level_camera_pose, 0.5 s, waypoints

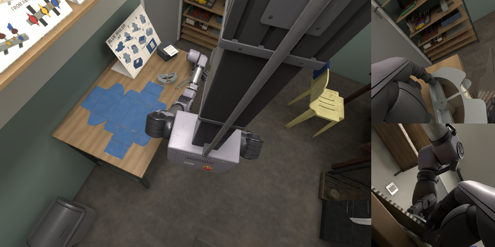R 221 1103 935, -66 6 75, -9 -100 0, 0, tips 16 39 124, 21 53 125, 5 53 125, -11 54 121, -29 50 109. L 164 1085 998, 1 100 2, -9 2 -100, 54, tips 16 -2 125, 25 -99 126, 5 -43 74, -11 -40 66, -27 -37 60. Base. Camera 1940, 9 90 42, 99 -10 0
R555776484434506575491400500000t500500500i500500500m500500500r500500500l500500500 L541771499501600502491502400054t500500500i500500500m500500500r500500500l500500500 B500500500

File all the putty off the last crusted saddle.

R550775480435506575491400501000t506534482i498479489m500488494r499497499 L541774498501600502491502400080t500519496i501485496
